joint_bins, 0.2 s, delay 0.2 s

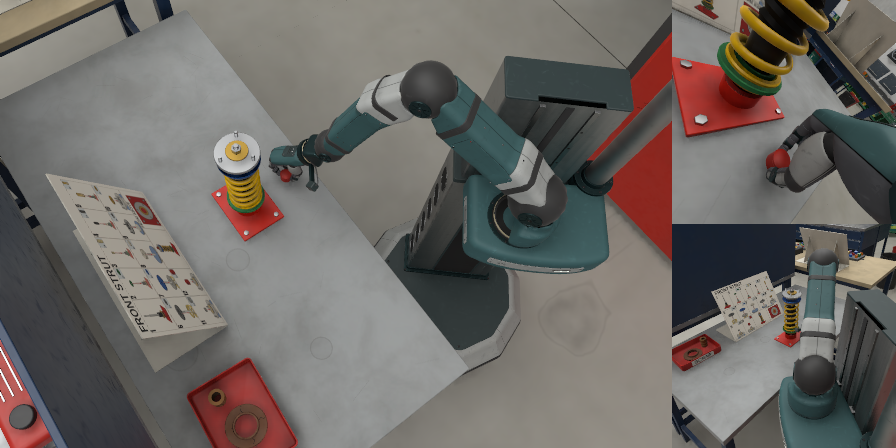R joints 108 48 110 -14 0, -96 -539 17, 0 0 -100, -30 -95 0, 13, tips 15 26 124, 15 65 125, 6 43 69. Torso joints 576. Base. Camera 603 -416 1372, -39 2 -92, -9 99 6

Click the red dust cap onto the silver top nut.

128 118 131 134 128 0 128 128 128 128 128 128 128 128 127 128 128 128 128
